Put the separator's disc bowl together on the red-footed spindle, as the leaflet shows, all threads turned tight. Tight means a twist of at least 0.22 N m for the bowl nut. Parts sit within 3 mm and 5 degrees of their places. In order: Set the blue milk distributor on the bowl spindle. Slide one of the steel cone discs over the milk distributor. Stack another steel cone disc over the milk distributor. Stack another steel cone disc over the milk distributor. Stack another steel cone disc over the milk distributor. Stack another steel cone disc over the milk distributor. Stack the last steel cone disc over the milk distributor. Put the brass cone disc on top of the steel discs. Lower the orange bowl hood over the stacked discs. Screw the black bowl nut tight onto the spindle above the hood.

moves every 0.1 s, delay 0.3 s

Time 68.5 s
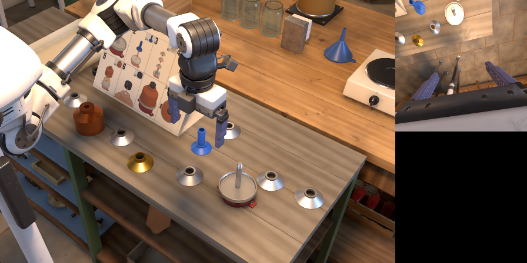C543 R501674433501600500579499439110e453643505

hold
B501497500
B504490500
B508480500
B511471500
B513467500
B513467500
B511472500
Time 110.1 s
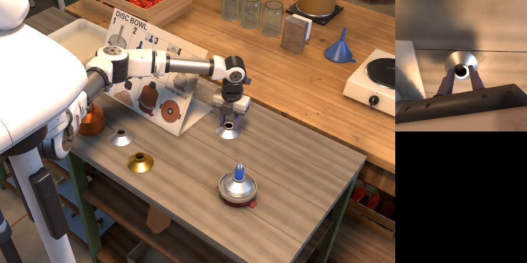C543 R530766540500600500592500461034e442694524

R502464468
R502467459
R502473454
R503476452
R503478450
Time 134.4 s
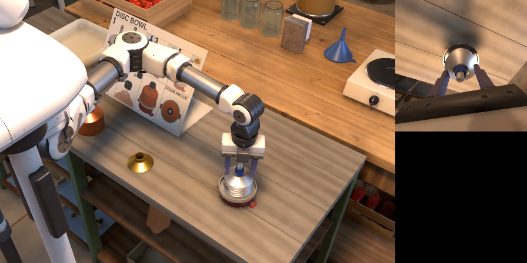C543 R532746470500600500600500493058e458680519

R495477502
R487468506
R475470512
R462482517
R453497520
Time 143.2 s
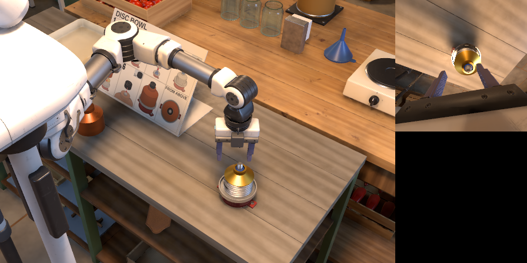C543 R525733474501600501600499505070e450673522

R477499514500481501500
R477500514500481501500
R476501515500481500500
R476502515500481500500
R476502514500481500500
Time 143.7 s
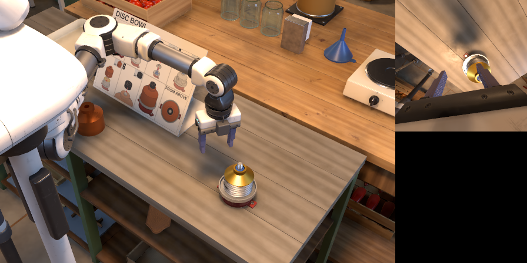C543 R513732481500600501592500539070e435671526

R477502514500481500500
R477502515500481500500
R477502515500481500500
R477502514500481500500e469502500
R477502514500481500500e472503498
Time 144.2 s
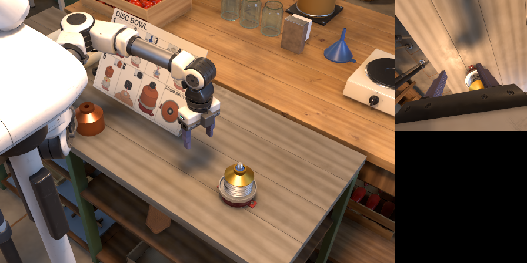C543 R501733489500600500573499569070e419671527

R477502514500480500500
R476502514500481500500
R476502515500481500500
R476502515500481501500
R477502514500481501500
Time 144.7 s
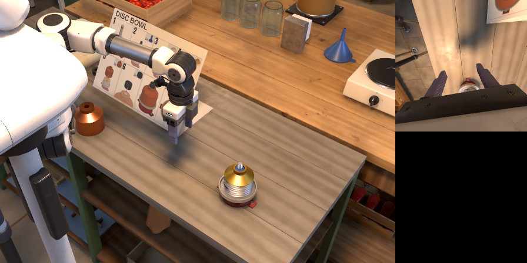C543 R489734497501600500544499590070e403671526

R477502514500481500500
R476502514500481500500
R476502514500481500500
R477502514500481500500
R477502515500481500500
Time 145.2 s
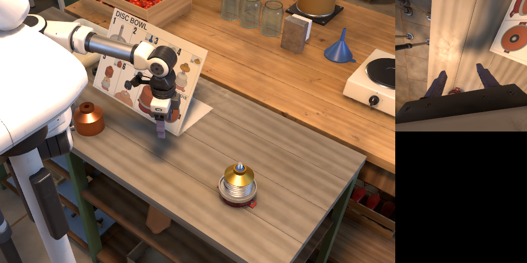C543 R476735504500600500511500599070e388671522

R476502515500481500500e474503488
R476502514500481500500
R477502514500481500500
R477503514500481501500
R477502515500481501500
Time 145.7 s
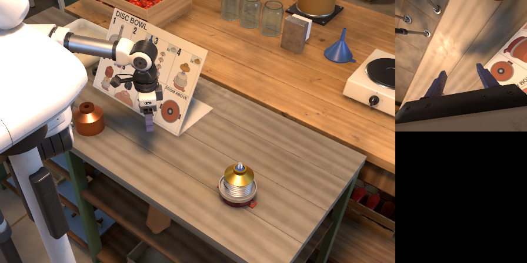C543 R464736512501600500476500597070e374671516

R476502515500481500500
R476502514501481500500
R477502514501481500500
R477502514500481500500
R476502514500480500500
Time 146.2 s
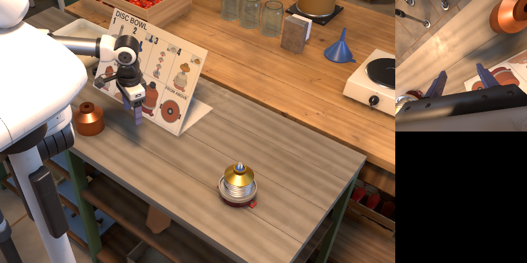C543 R452737520500600500444500583070e362671508

R476502514500480500500
R476502515500481501500
R477502515500481501500e487504487
R477502514500481500500e487504486
R477502514500481500500
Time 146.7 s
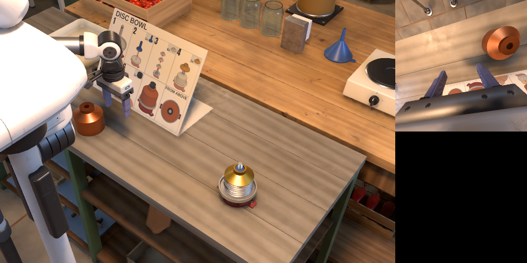C543 R439738527500600500418500558070e354671500

R476503514500481500500
R477504514500481500500
R477504514500481500500
R477505514500481501500
R477507514500482501500
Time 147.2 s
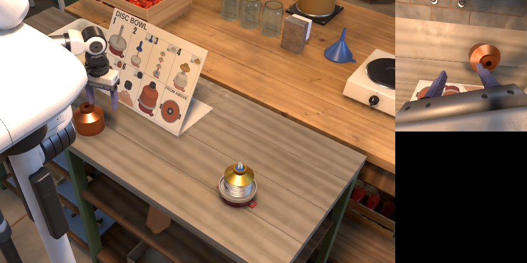C543 R427740535501600500404501526070e347672494

R477509514501484500500
R480511512501489500500
R485513509500495500500
R491512506
hold
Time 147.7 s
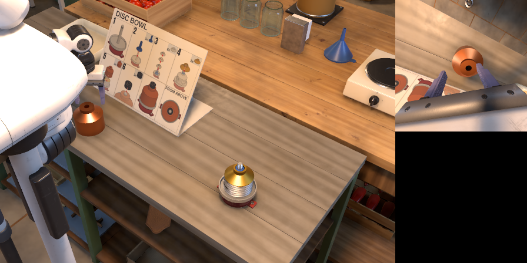C543 R415744542500600500400500497070e344673489

R499502500
R500500500
hold
hold
R500506500500500501490
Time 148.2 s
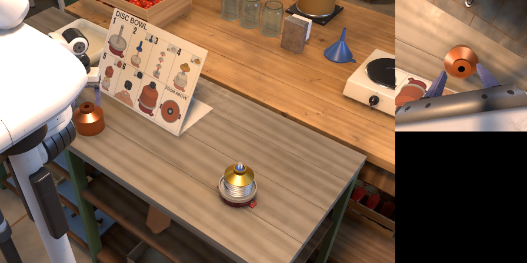C543 R413747544501600500400501496070e343675488

R500511500
R500513500
R500511500
R500507500
hold
hold
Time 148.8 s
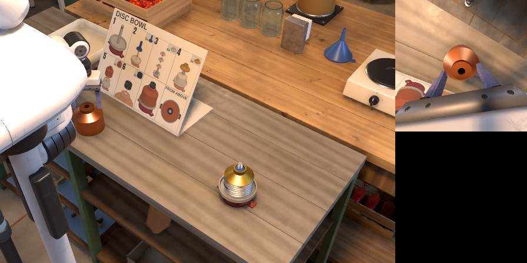C543 R413751544500600500400500496066e344677489

R499500500500500500474
hold
R500500500
hold
hold
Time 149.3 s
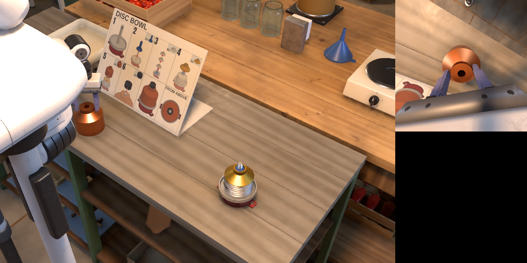C543 R413752544500600500400500496048e344677489

hold
R502493499
R507485496
R519479489501498500500e503493504
R532478480500496500500
R542479475500495500500
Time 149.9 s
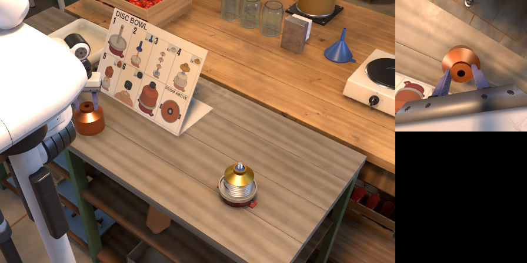C543 R414749543500600500400500496048e344676489

R546481473500495500500
R547484472500494500500
R547485472500494500500
R547486471500494500500
R547485471500494499500
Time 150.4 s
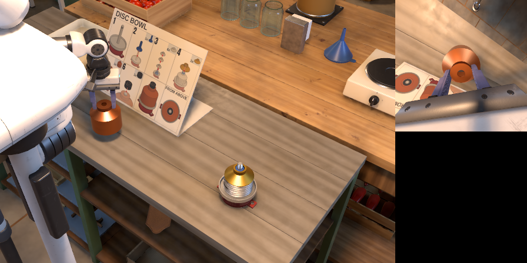C543 R435739530499600500401500487048e352671498

R547485471500494499500
R547485472500494500500
R547486472500494500500
R547486472500494500500e548491524
R547485471500494500500e551492522
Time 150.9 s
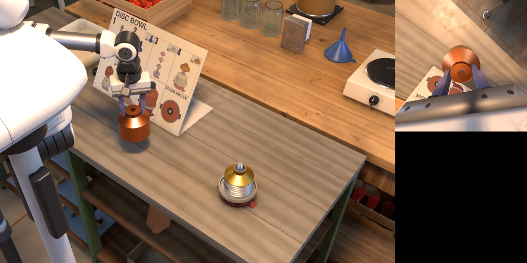C543 R459732515500600500403500476048e370665513

R547485471500494500500
R547485472500495499500
R547486472500495499500
R547486471500494500500
R547486471501494500500
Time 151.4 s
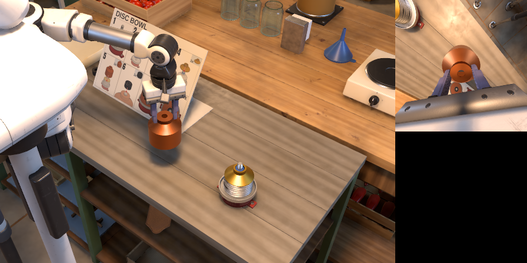C543 R484725500499600500406500466048e398660523

R547486472501494499500
R547485472500494499500
R547486471500494500500e556494491
R547488471500494500500
R546491472500495499500
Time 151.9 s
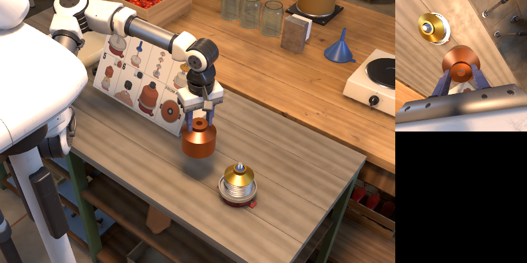C543 R508718484500600500410500456048e428653523

R542494475500495499500
R530501482
R518506489500498500500
R508506495
hold
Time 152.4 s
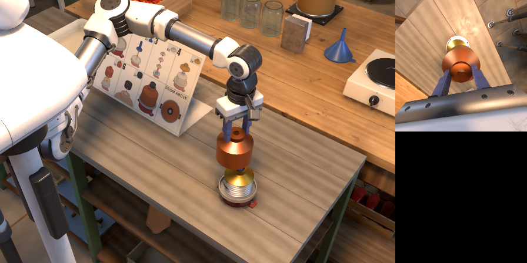C543 R530714471499600500415500448048e453652516

hold
hold
hold
R499508500501500499500
R499517500
R499528501
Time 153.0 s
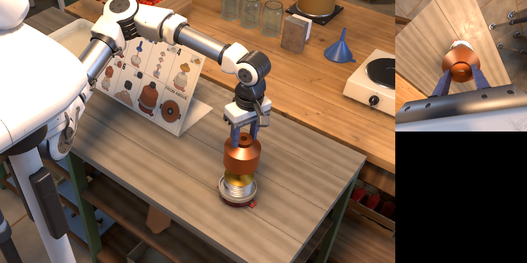C543 R532716469499600500415499447048e455652515

R500534501
R499537500
R499535500
R499527500
R500519500
